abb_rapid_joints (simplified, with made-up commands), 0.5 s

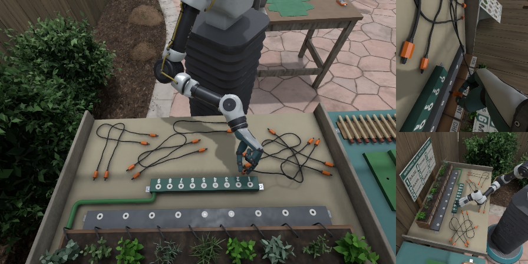R joints -16 33 105 -22 -42 -7, 418 -486 106, 27 -80 -54, 94 33 -2, 2, tips 15 34 124, 16 59 125, 6 45 63, -10 43 56, -22 42 51. Torso joints 455. Base. Camera 500 -787 758, -39 41 -83, 77 64 -4
MoveAbsJ [-16.0,32.8,105.0,-21.8,-42.5,-6.6], v10, fine, tool0;
g_MoveTo 2.4;
Set_thumb [14.9,34.4,123.8];
Set_index [15.8,58.6,124.8];
Set_middle [6.4,44.9,63.2];
Set_ring [-10.3,42.7,56.0];
Set_little [-22.3,42.1,50.9];
Set_torso [454.8];
Set_base [0.0,0.0,0.0];

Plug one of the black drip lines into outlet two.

MoveAbsJ [-15.0,30.4,93.0,-41.1,-32.7,7.0], v200, fine, tool0;
g_MoveTo 0.2;
Set_thumb [16.9,41.4,122.3];
Set_index [16.8,53.1,123.4];
Set_middle [6.3,44.9,63.2];
Set_ring [-10.4,42.8,55.7];
Set_little [-22.0,42.2,50.9];
Set_base [0.0,0.1,0.0];
